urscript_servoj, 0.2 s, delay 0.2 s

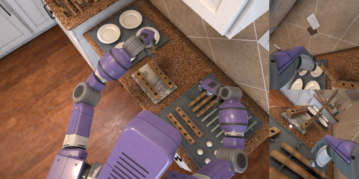R joints 75 48 -40 70 78 -65 -48, 608 -326 85, 8 -13 -99, 63 77 -5, 26, tips 15 26 124, 24 68 125, 6 68 125, -10 40 66. L joints 106 13 -54 67 41 -73 33, 714 25 304, 18 -7 -98, -97 18 -19, 0, tips 35 -65 102, 21 -42 64, 5 -40 64, -10 -38 59. Torso joints 419. Base. Camera 192 -50 1118, 31 12 -94, 22 -98 -5
servoj([1.3139, 0.8321, -0.6971, 1.2218, 1.3609, -1.1359, -0.8364]) # right
rq_move(185) # right
set_thumb([0.015, 0.026, 0.124]) # right
set_index([0.024, 0.068, 0.125]) # right
set_middle([0.006, 0.068, 0.125]) # right
set_ring([-0.010, 0.040, 0.066]) # right
servoj([1.8474, 0.2301, -0.9385, 1.1693, 0.7111, -1.2818, 0.5722]) # left
rq_move(255) # left
set_thumb([0.035, -0.065, 0.102]) # left
set_index([0.021, -0.042, 0.064]) # left
set_middle([0.005, -0.040, 0.064]) # left
set_ring([-0.010, -0.038, 0.059]) # left
set_torso([0.419])
set_base([0.000, 0.000, 0.0000])

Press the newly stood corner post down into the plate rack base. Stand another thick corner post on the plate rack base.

servoj([1.4081, 0.7142, -0.6995, 0.8809, 1.4295, -1.2236, -0.9983]) # right
servoj([1.8879, 0.1327, -0.9726, 1.0358, 0.6527, -1.2587, 0.5783]) # left
set_thumb([0.034, -0.066, 0.101]) # left
set_ring([-0.010, -0.037, 0.059]) # left
